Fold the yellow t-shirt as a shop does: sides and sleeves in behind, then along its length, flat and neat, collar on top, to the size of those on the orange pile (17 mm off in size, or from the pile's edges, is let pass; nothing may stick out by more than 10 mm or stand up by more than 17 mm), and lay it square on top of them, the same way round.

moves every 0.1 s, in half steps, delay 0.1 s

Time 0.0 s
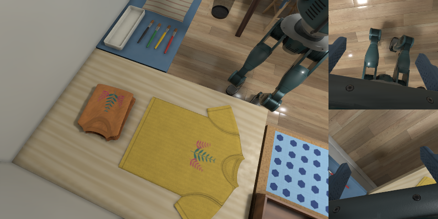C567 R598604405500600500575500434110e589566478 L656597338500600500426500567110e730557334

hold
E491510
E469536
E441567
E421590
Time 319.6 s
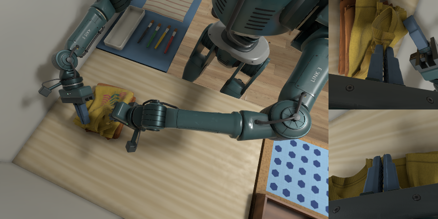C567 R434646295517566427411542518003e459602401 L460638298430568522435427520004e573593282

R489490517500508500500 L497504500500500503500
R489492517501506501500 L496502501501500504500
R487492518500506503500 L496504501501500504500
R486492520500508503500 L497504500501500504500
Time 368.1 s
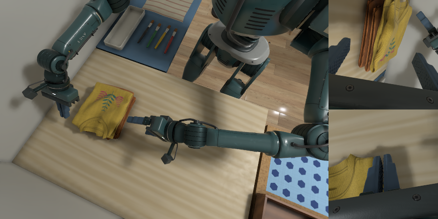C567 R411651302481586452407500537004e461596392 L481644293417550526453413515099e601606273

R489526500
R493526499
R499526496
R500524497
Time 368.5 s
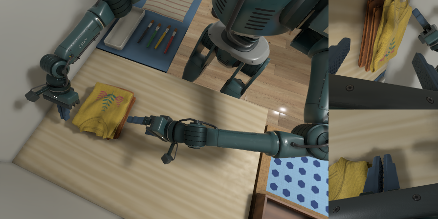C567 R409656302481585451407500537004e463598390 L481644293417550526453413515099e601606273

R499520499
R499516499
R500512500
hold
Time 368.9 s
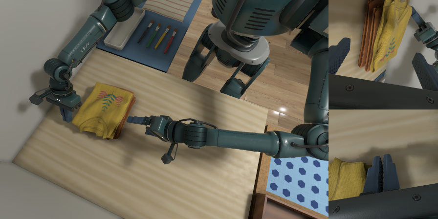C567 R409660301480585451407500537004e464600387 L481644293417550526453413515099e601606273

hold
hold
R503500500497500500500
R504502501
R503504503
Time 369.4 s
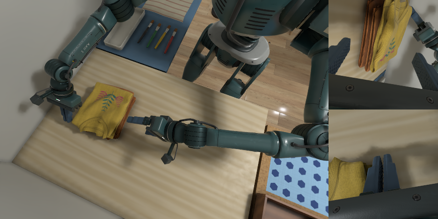C567 R409661301480585451407500537004e464601388 L481644293417550526453413515099e601606273

R506504500500498500500
R508502500
R508502500
R510500499
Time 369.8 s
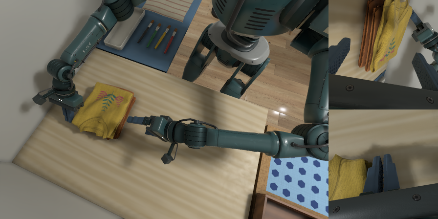C567 R410662302481584450407500536004e463601390 L481644293417550526453413515099e601606273

R508500497
R508498497
R508498497
R508500497
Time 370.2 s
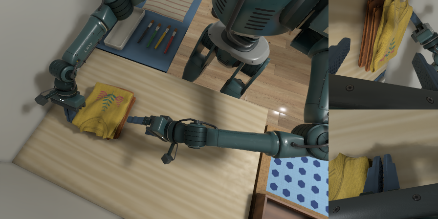C567 R412661301481584450407500537004e463602391 L481644293417550526453413515099e601606273

R507500496
R506500497
hold
hold
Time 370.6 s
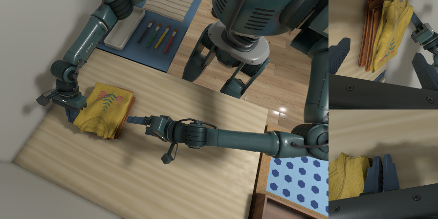C567 R413661301481584450407500537004e463602391 L481644293417550526453413515099e601606273

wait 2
R494500503
R487498504
R483494508
R483490508501502501500
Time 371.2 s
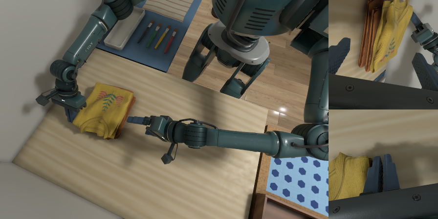C567 R412661301481585450407500536004e463601391 L481644293417550526453413515099e601606273

R487482510
R493474507500500500504
R499470507
R500470506501500499514
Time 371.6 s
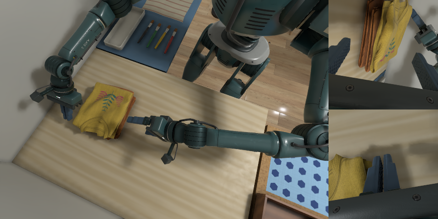C567 R410658303480585451407500537004e462600392 L481644293417550526453413515099e601606273

R503470506
R506472506504500499519
R508474506
R510474504504500499518
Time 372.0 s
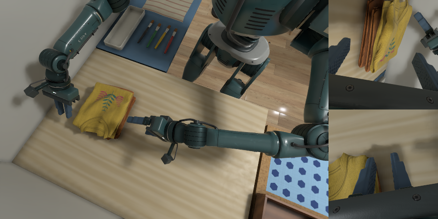C567 R410651304481585452407500537028e460597395 L481644293417550526453413515099e601606273

R511474503504500499500
R513474504506500497514
R513478504
R513482504504500499504
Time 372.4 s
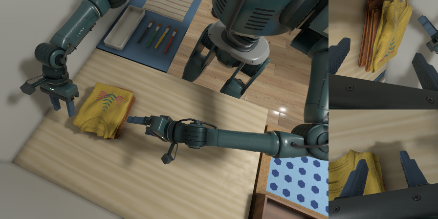C567 R413646305482587455407500537055e459594396 L481644293417550526453413515099e601606273

R511488503
R508490500
hold
hold
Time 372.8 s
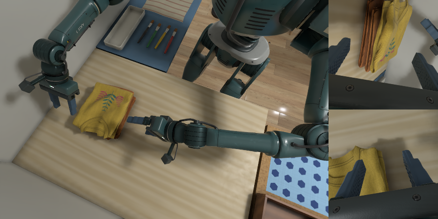C567 R415643306482588456407500537059e458592397 L481644293417550526453413515099e601606273

hold
L503500508500500500497
L504502518500500500489
L506504528
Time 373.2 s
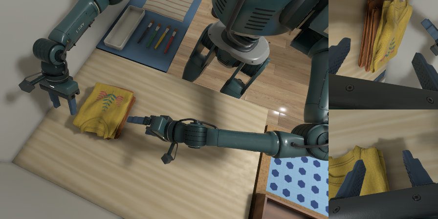C567 R415642306482588456407500537059e458592397 L481644294417550526453413515096e601605273

L505506534500500500491
L504506538
L503506540500500500492
L503508540
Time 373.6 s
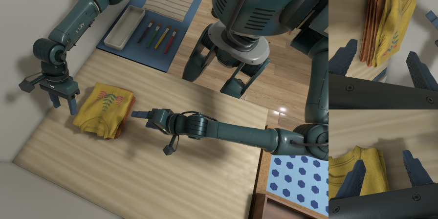C567 R415642306482588456407500537059e458592397 L482645300417550526453413515079e601605273

L501512538500500500491
L498510538
L497510537500500500494
L496510538
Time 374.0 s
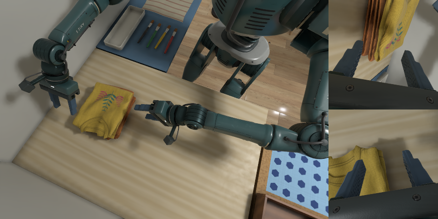C567 R415642306482588456407500537059e458592397 L483647309417550526453413515062e600609275

L494512537500500500495
L493512535
L491514534501500499495
L489514534
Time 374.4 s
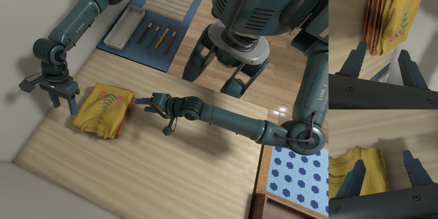C567 R415642306482588456407500537059e458592397 L482649316417550526453413515051e598615278

L489516534500500500497
L489516531
L490512524
L493510518
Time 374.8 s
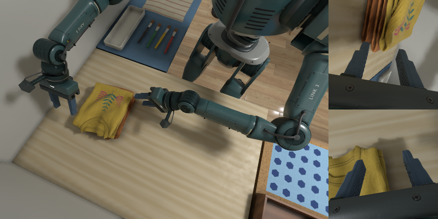C567 R415642306482588456407500537059e458592397 L479652323417550526452413515043e594620282

L494506511
hold
L499500501
hold
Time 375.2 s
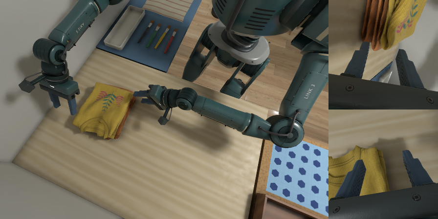C567 R415642306482588456407500537059e458592397 L478654326417550526452413515043e593622284

hold
R503494503500494500503
R507486507501486501505
R511478511501478504500
R515472513503472506503
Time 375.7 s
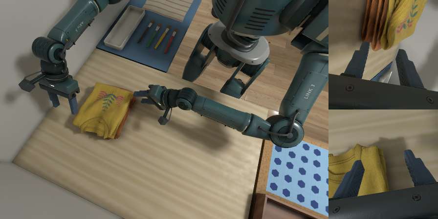C567 R416641306484588456405499532064e458591398 L478654326417550526452413515043e593622284

R518470516503470506500
R518470516504470504503
R517472517504470504500
R515472516501470504500
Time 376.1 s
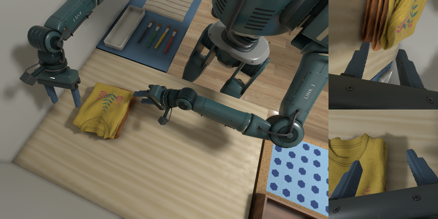C567 R419635310490589455401494512070e456589403 L478654326417550526452413515043e593622284

R517474517503470506500
R518474516504470504506
R518474516504470504500
R518474518503470506500
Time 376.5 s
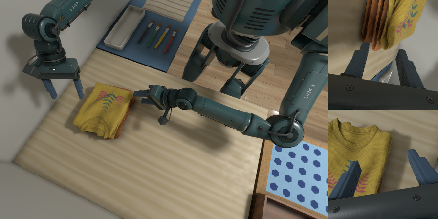C567 R423629313496589455401490489076e455587406 L478654326417550526452413515043e593622284

R517476520503468506500
R517478517501468504505
R517478517503470506500
R518478518503472506503
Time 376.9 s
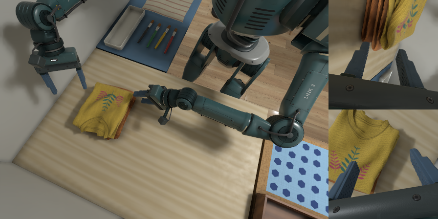C567 R427624317503590457407487466081e454585409 L478654326417550526452413515043e593622284

R520478517501470507500
R518480516500470508500
R517480517501470510500
R518480518501472510505
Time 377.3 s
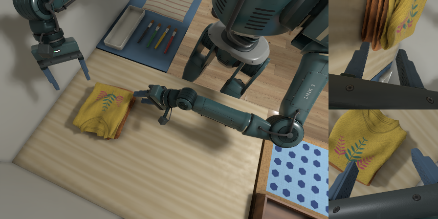C567 R431619321507591458417482447084e454584412 L478654326417550526452413515043e593622284

R520480517500472508500e497486514
R520480517500470508503
R520482514500470508500
R520482514500472508500
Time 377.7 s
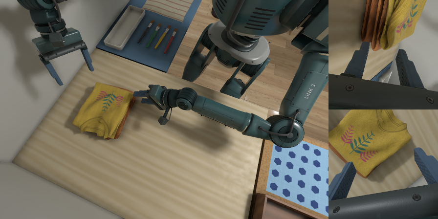C567 R435615324509591460432476430092e453581416 L478654326417550526452413515043e593622284

R520482517501470510500
R521482518501470510505
R521484516500470508500
R521484516500472508500
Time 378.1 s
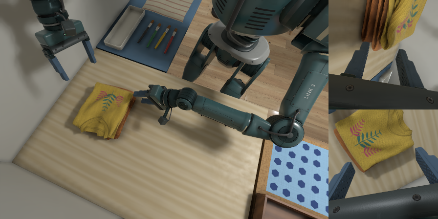C567 R439611328510592463451472417097e453580418 L478654326417550526452413515043e593622284

R518486516500474508500
R515490513501478507500
R511494509500484506500
R507496504500490503503
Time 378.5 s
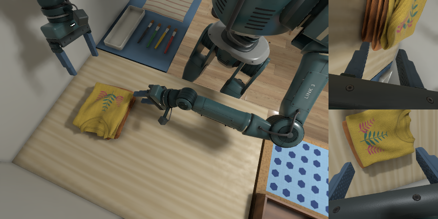C567 R443608331512593465470470410097e453579420 L478654326417550526452413515043e593622284

R503498503
R501498501
R500500500500500500500
hold
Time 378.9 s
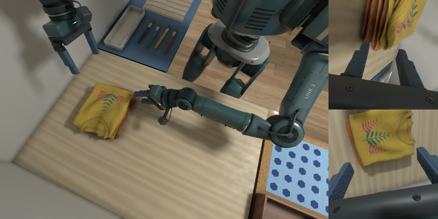C567 R444607332512593465474469408100e453579421 L478654326417550526452413515043e593622284

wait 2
R506500497499498496500
R510502496497498492500
R514504494497496489500
R518506493496494484500
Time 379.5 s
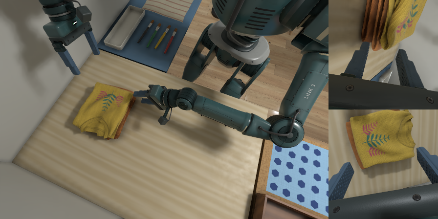C567 R445608331515592465474469408100e453579421 L478654326417550526452413515043e593622284

R523506492494494483500
R523506492494494483500
R520504492496494482500
R520504492496494482500
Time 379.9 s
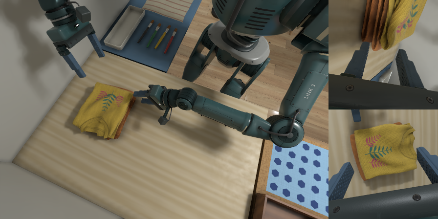C567 R449609330527589462475469408100e453582420 L478654326417550526452413515043e593622284

R518506493496496484500
R514504494496496487500
R510502496497496492500
R508502497497498494500
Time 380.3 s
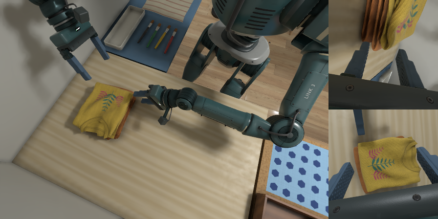C567 R453610328538584461474469408100e453584419 L478654326417550526452413515043e593622284

hold
hold
hold
L499502501
L496506504499498499500
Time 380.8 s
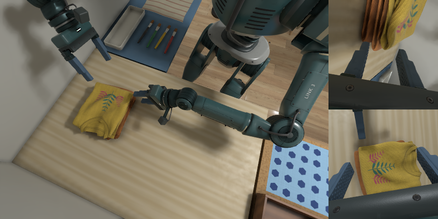C567 R454610328541582460474469409100e453585419 L478654326417550526452413515043e593622284

L494508506499494499500
L491508506500494500500
L491508506
L492508503
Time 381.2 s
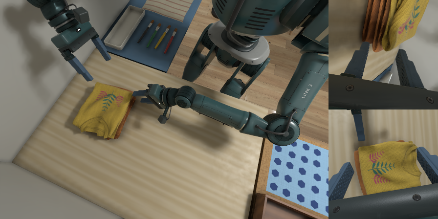C567 R454610328541582460474469409100e453585419 L476655327417550524452414514043e592624286

L493508501
L493506504
L491506506
L490506504
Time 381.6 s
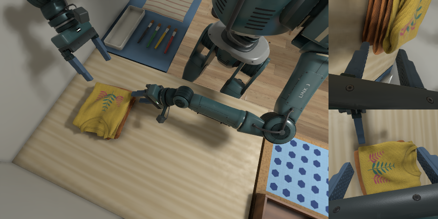C567 R454610328541582460474469409100e453585419 L475657328417550523452414513043e590625288

L492508503
L492506503
L490504504
L490502504
